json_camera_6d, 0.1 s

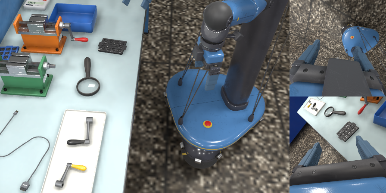R -37 -363 1263, -43 90 -3, -71 -32 63, 94. L 190 -69 1033, -2 65 76, -20 -75 63, 94. Base. Camera 1672, 2 -65 -76
{"right": {"position": [-0.037, -0.363, 1.263], "rotation": [-0.564, -0.290, -0.773, -0.706, -0.316, 0.634], "gripper": 0.094}, "left": {"position": [0.190, -0.069, 1.033], "rotation": [-0.980, 0.141, -0.144, -0.201, -0.748, 0.633], "gripper": 0.094}, "base": [0.000, 0.000, 0.000]}

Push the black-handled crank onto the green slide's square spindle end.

{"right": {"position": [-0.037, -0.363, 1.263], "rotation": [-0.564, -0.290, -0.773, -0.706, -0.316, 0.634], "gripper": 0.094}, "left": {"position": [0.190, -0.069, 1.033], "rotation": [-0.980, 0.140, -0.144, -0.201, -0.748, 0.633], "gripper": 0.094}, "base": [0.001, 0.002, -0.006]}
